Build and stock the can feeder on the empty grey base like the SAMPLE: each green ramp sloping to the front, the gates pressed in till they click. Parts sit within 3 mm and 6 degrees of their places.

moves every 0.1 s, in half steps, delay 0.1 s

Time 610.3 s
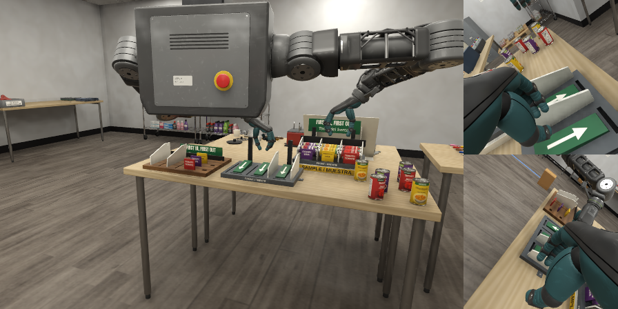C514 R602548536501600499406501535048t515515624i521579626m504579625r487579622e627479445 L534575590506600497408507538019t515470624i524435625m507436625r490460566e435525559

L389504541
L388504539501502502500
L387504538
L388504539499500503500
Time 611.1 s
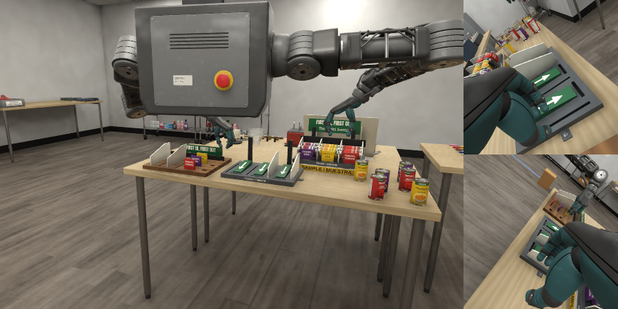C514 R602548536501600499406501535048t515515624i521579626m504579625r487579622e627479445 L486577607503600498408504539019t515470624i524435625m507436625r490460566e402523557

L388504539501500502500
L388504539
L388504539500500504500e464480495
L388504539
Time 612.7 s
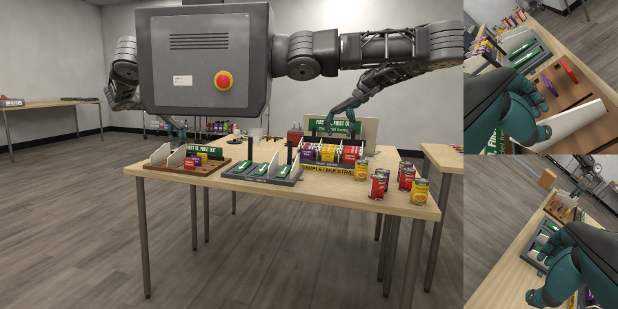C514 R602548536501600499406501535048t515515624i521579626m504579625r487579622e627479445 L432579626500600500408500540019t515470624i524435625m507436625r490460566e391516555

L513524494506500517500e494496499
L510534494507500515500e498502501
L505540497
L502542496
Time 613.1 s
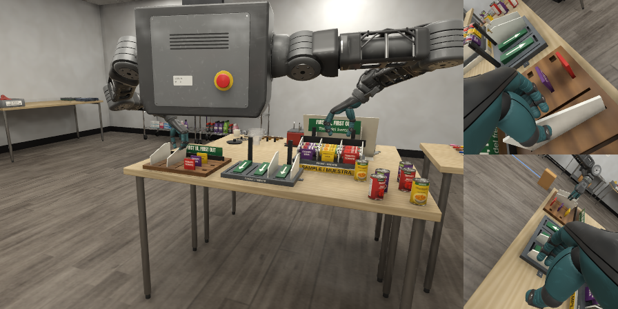C514 R602548536501600499406501535048t515515624i521579626m504579625r487579622e627479445 L434585625488599504409488539019t515470624i524435625m507436625r490460566e390517555

L500528500
hold
hold
Lt500497500i500504500m500505500
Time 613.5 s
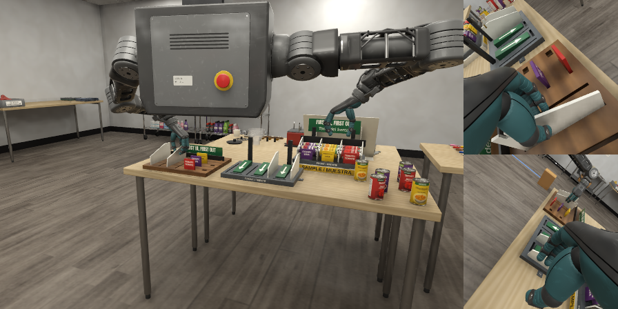C514 R602548536501600499406501535048t515515624i521579626m504579625r487579622e627479445 L434588625489599504409488539019t515470624i524435625m507436625r490460566e391518555

hold
Li500504500m500505500
Lt500498500i500504500m500505500
Lt500498500i500504500m500505500
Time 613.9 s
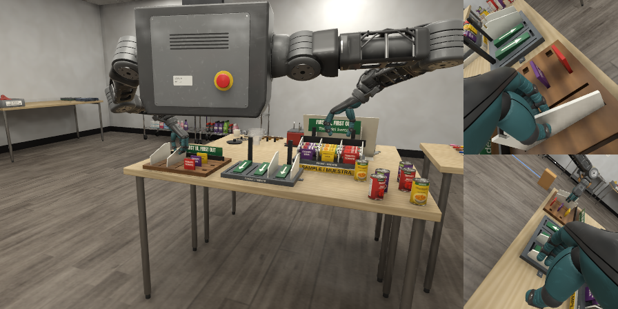C514 R602548536501600499406501535048t515515624i521579626m504579625r487579622e627479445 L434588625489599504409488539012t515467624i524440625m507441625r490460566e391518555

Lt500498501i500504500m500505500
Lt500503501i500504500m500505500
Li500505500m500504500
Li500505500
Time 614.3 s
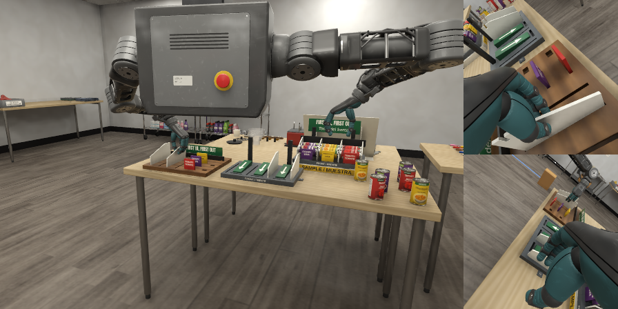C514 R602548536501600499406501535048t515515624i521579626m504579625r487579622e627479445 L434588625489599504409488539006t515468625i524446625m507448625r490460566e391518555

Lt501490498i499503499m499504498
Lt503472490i497510495m498511494r500500498
Lt500494499i499502500m500503499r500501500
Lt502480492i498510496m500512493r500500498
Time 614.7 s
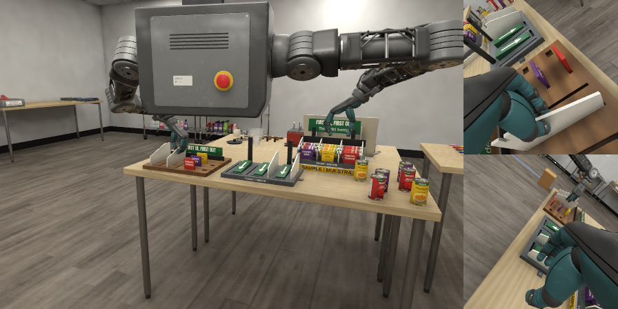C514 R602548536501600499406501535048t515515624i521579626m504579625r487579622e627479445 L434588625489599504409488539000t515464624i523449624m504449625r490460565e391518555

L500500500t505465481i495518491m500519487r500500497
L500498500t506458475i494521488m497522485
L500476500t506457475i493521489m496522486r500500497
L498456501t506458475r500500497
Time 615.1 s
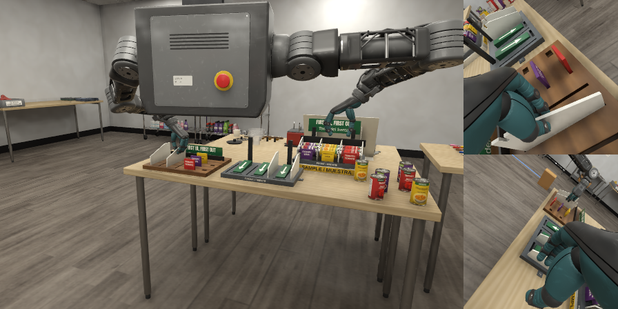C514 R602548536501600499406501535048t515515624i521579626m504579625r487579622e627479445 L434588625489599504409488539000t515464624i524450625m507450625r490460562e391518555

L498460501m497522485
Lr500499497
hold
hold
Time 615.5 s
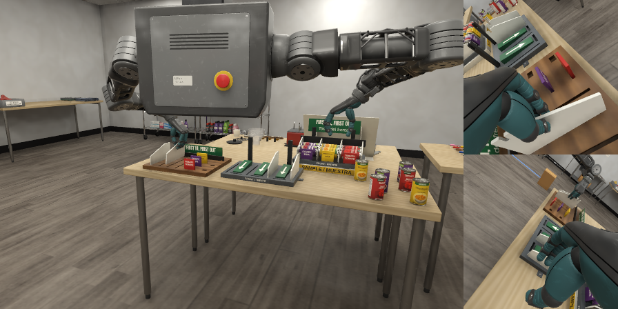C514 R602548536501600499406501535048t515515624i521579626m504579625r487579622e627479445 L434582625489599504409488539000t515464624i524450625m506451625r490459558e389516554

Li493521488m497522485r500499498
L498480501
L500446500
L512418497
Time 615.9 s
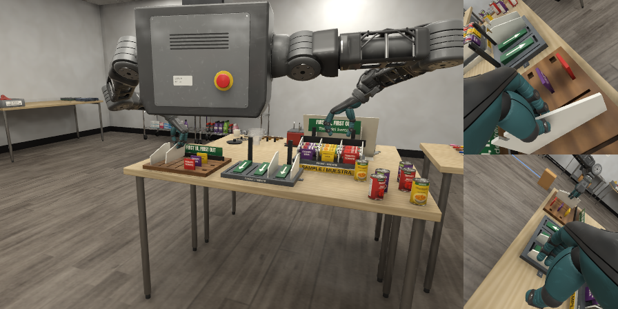C514 R602548536501600499406501535048t515515624i521579626m504579625r487579622e627479445 L434578625489599504409488539000t515464624i524451625m506451625r490458556e388515554

L532412492
L561434481499500498500e496482505
L588470471498500497500e509496506
L603502464497502495500
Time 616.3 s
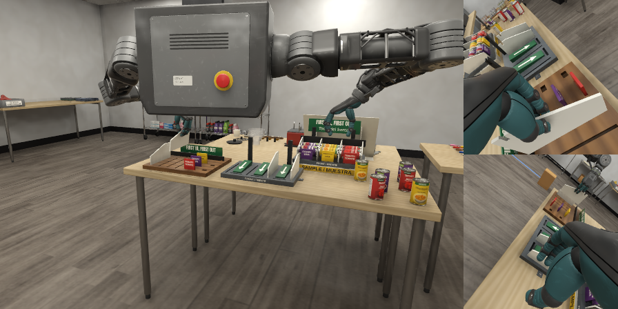C514 R602548536501600499406501535048t515515624i521579626m504579625r487579622e627479445 L442565623489599504409488539000t515464624i524451625m506451625r490458556e386511555

L607514464499502494500
L605514465
L605514465500500496500
L606514466499500494500
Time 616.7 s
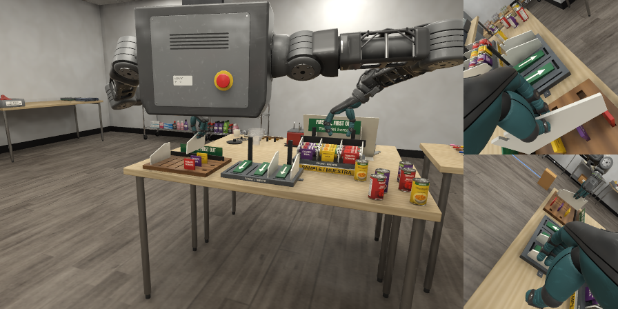C514 R602548536501600499406501535048t515515624i521579626m504579625r487579622e627479445 L463567616492600503409491539000t515464624i524451625m506451625r490458556e391515556

L608514465499500494500e543514513
L607514464500500496500
L605514465500500496500
L604514466499500494500
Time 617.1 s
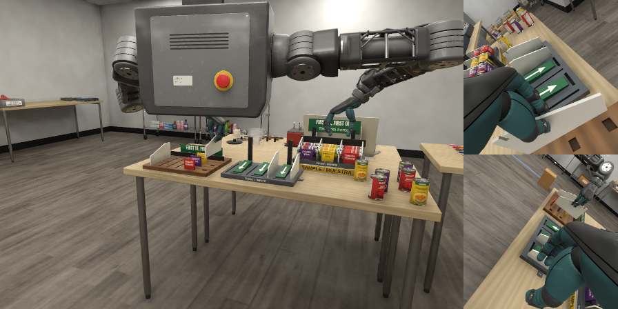C514 R602548536501600499406501535048t515515624i521579626m504579625r487579622e627479445 L484570608495600503408494540000t515464624i524451625m506451625r490458556e400518559

L605514465
L606514466500500496500
L606514466500500496500
L604514466499502494500
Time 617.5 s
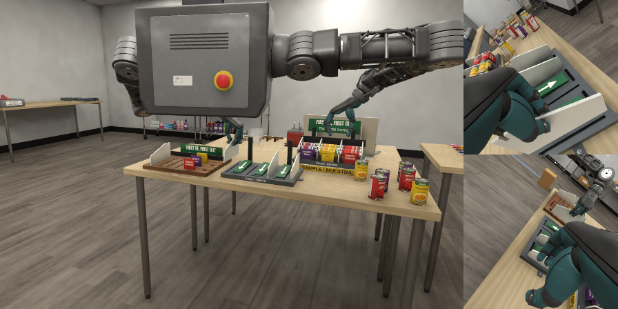C514 R602548536501600499406501535048t515515624i521579626m504579625r487579622e627479445 L505573602498600502408498540000t515464624i524451625m506451625r490458556e412522560

L598514467e565506502
L582516472500500496500e555504501
L558522480
L533530489501500497500
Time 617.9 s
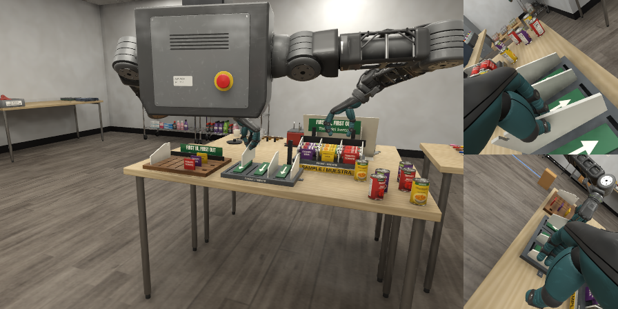C514 R602548536501600499406501535048t515515624i521579626m504579625r487579622e627479445 L524576595501600501408501540000t515464624i524451625m506451625r490458556e426524561

L513536494
L502530499
L498518501
hold
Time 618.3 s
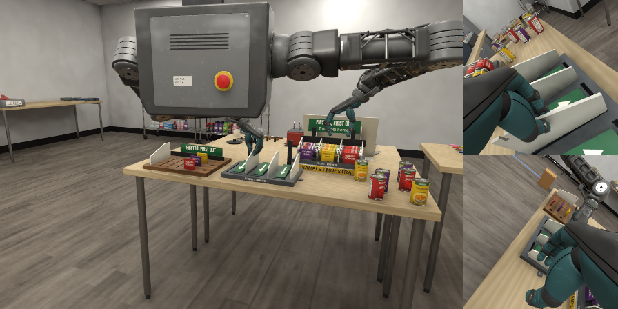C514 R602548536501600499406501535048t515515624i521579626m504579625r487579622e627479445 L526582594502600501408501540000t515464624i524451625m506451625r490458556e430526559

hold
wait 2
L500500500502498499500
L499500498502496499500
L499502498t506458476i493522487r500499500
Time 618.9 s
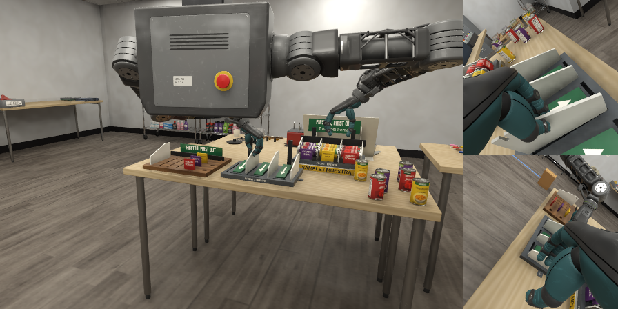C514 R602548536501600499406501535048t515515624i521579626m504579625r487579622e627479445 L527583594502600502408501540000t515464624i524451625m506451625r490458556e430527559

hold
L500506500
L500508500
L499512498
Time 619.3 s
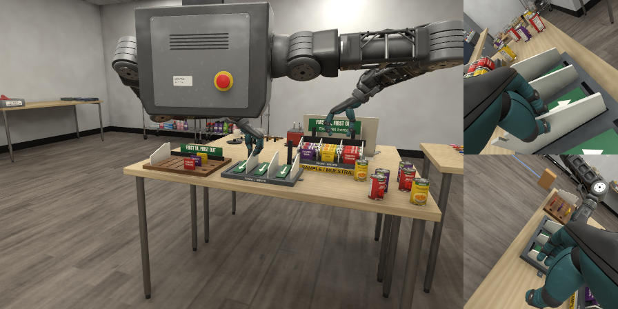C514 R602548536501600499406501535048t515515624i521579626m504579625r487579622e627479445 L527583594502600502408501539000t515464624i523451625m506451625r490457556e429527559

L499508498
L499508498
L500508500497500499500
L501512502496500500500
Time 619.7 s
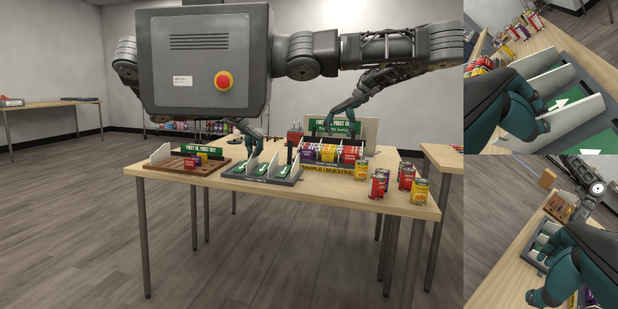C514 R602548536501600499406501535048t515515624i521579626m504579625r487579622e627479445 L526585594502600502408502539000t515464624i523451625m506451625r490457556e429528558

L502510503496500500500
L502510503497500502500
L502508503497500502500
hold
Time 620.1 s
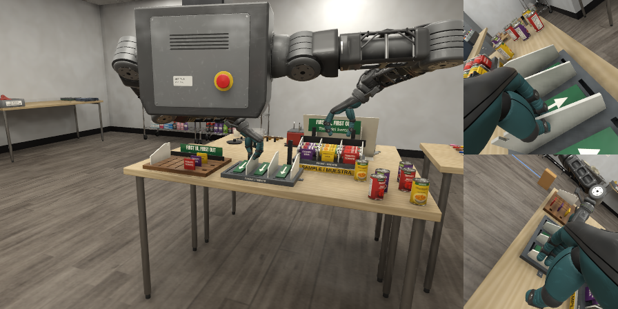C514 R602548536501600499406501535048t515515624i521579626m504579625r487579622e627479445 L527587594502600499408502539000t515464624i523451625m506451625r490457556e431528558

hold
L498502501
hold
Lt504465483i495518491m497519488
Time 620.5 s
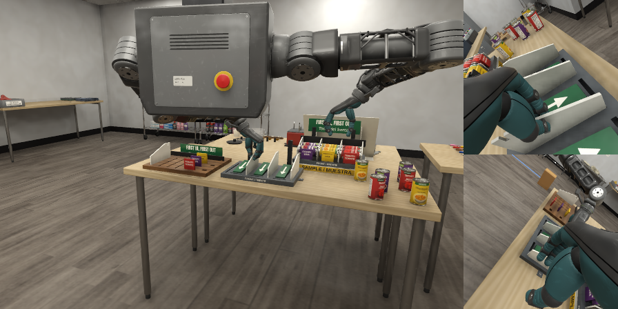C514 R602548536501600499406501535048t515515624i521579626m504579625r487579622e627479445 L527588594501600498408502539000t515464624i523451625m506451625r490457556e432528558

L498502501t501486495i498507497m499508496
L497502502t500501500i500499500m500499500
Lt500503500i500497500m500497500
Lt500504500i500495500m500495500
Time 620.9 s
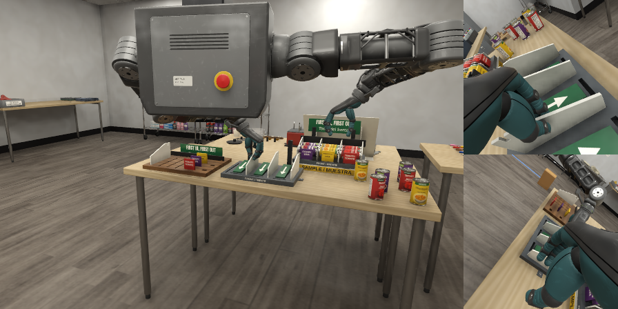C514 R602548536501600499406501535048t515515624i521579626m504579625r487579622e627479445 L526588595501600498408502539002t515466624i523449625m507449625r490457556e432528558

hold
Lt500504500i500493500m500493500r500500501
Lt500502500i500492500m500491500r500502505
Lt500501500i500493500r500503506
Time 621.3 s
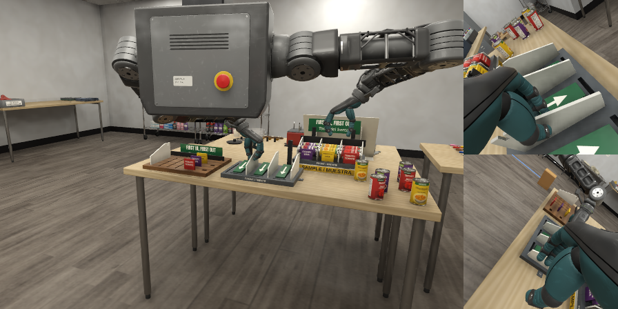C514 R602548536501600499406501535048t515515624i521579626m504579625r487579622e627479445 L526588595501600498408502539013t515471624i523443625m507443625r490457557e432528558

Lt500499500r500502507
hold
Li501499500r500500503
hold
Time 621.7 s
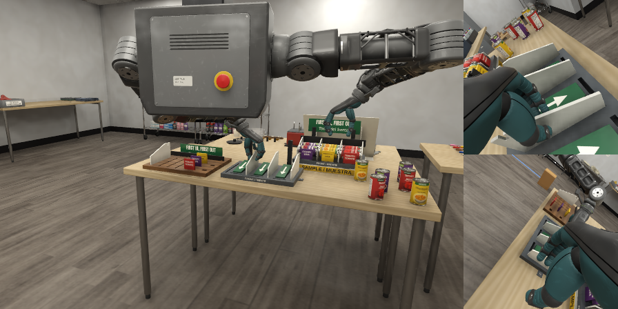C514 R602548536501600499406501535048t515515624i521579626m504579625r487579622e627479445 L526588595501600498408502539018t515470624i523438625m507437625r490460565e432528558

Lr500500501
hold
hold
hold
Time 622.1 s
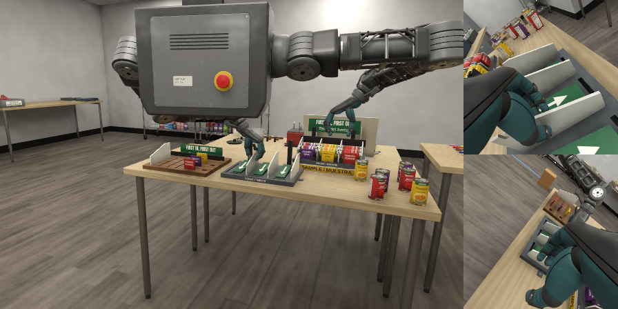C514 R602548536501600499406501535048t515515624i521579626m504579625r487579622e627479445 L526588595501600498408502539018t515470624i524437625m507437625r490460566e432528558

L500462500
L499430503497498499500t500506500i500493500m500493500
L499430513489488497500t500507500m500492500
L496462519480478494500
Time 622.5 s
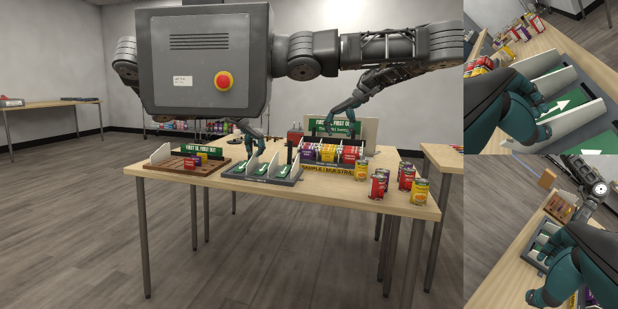C514 R602548536501600499406501535048t515515624i521579626m504579625r487579622e627479445 L526581595502600498408502538021t515471624i524435625m507435625r490460566e431526559

L495480522475474490500
L496484524474472488500
L494486525472472489500
L496486524472472489500e494500499
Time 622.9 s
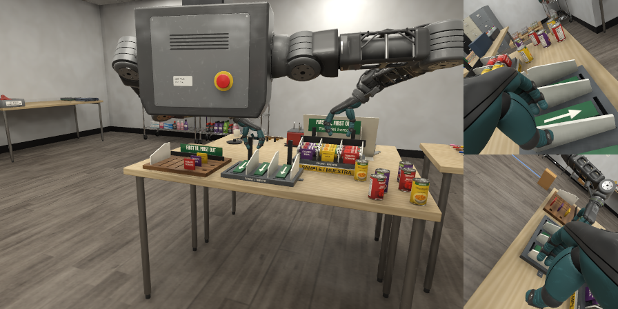C514 R602548536501600499406501535048t515515624i521579626m504579625r487579622e627479445 L526575599510598481403514519032t515477624i524430625m507429625r490460566e430526559

L495486522472472489500
L494484525475472490500
L493486523475472490500
L493486523474472488500
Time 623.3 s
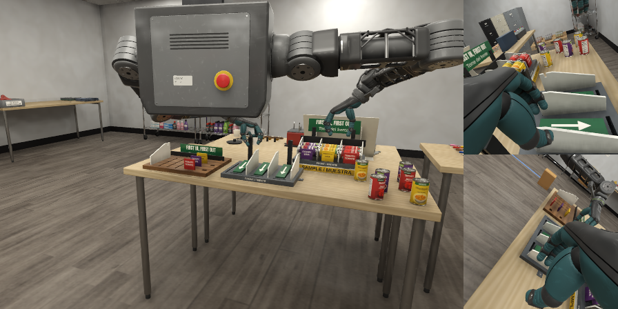C514 R602548536501600499406501535048t515515624i521579626m504579625r487579622e627479445 L525572603520592468402521499032t515477624i524430625m507429625r490460566e429527559

L493486523474472488500
L495486522474472488500
L495486522473472491500
L495486522473472491500
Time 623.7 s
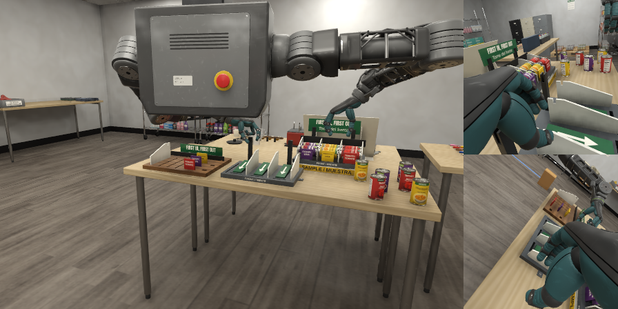C514 R602548536501600499406501535048t515515624i521579626m504579625r487579622e627479445 L525568607534583457407526476032t515477624i524430625m507429625r490460566e427529558

L495486522475472490500
L494486520474472488500
L494486520474472488500
L494486520472472489500
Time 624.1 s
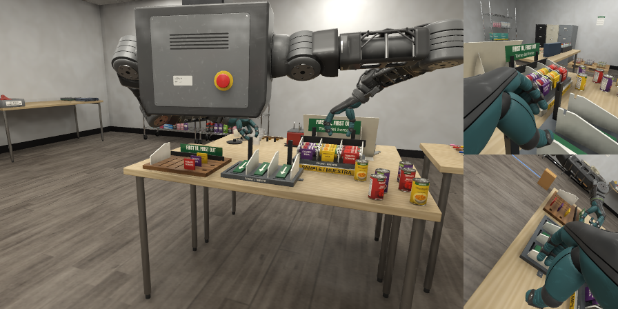C514 R602548536501600499406501535048t515515624i521579626m504579625r487579622e627479445 L524565611549572451415526454032t515477624i524430625m507429625r490460566e424531556

L496486519475472490500
L496486519475472490500
L494488520474472488500
L494486520474472488500e480508491
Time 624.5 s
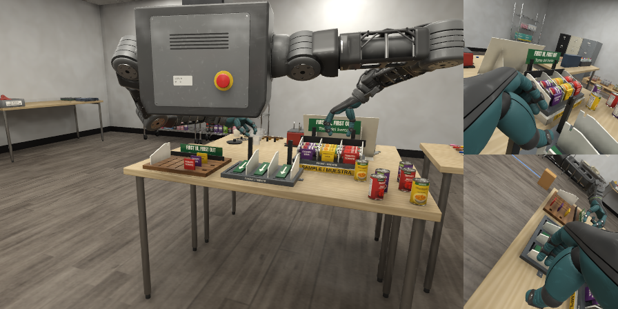C514 R602548536501600499406501535048t515515624i521579626m504579625r487579622e627479445 L524561615565557450430520432032t515477624i524430625m507429625r490460566e420535553

L496488519472472489500e479508492
L496486519475472490500
L494490518475472490500
L494492518475474490500
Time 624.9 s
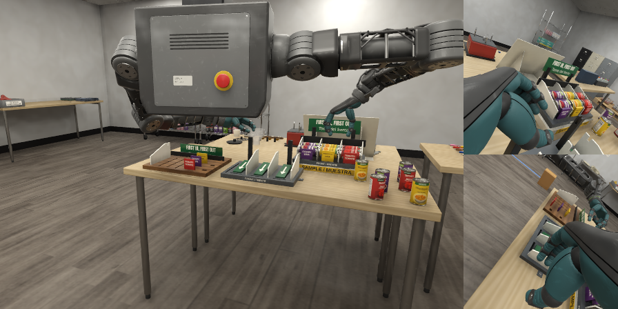C514 R602548536501600499406501535048t515515624i521579626m504579625r487579622e627479445 L523559619577544453443512418032t515477624i524430625m507429625r490460566e417536552

L495502515476476492500
L497512514481480493500
L499526506490488495500
L501534502
